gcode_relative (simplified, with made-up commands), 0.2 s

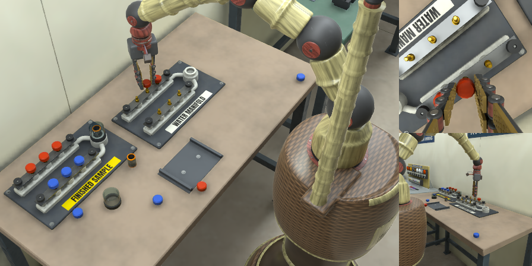R 708 155 992, 0 0 -100, 49 87 0, 30. Base. Camera -358 1042 2297, 44 -48 -76, -74 -67 0

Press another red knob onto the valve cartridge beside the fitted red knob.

G91 G1 X0.0 Y0.0 Z-8.2 A0.0 B0.0 C0.0 S0.1
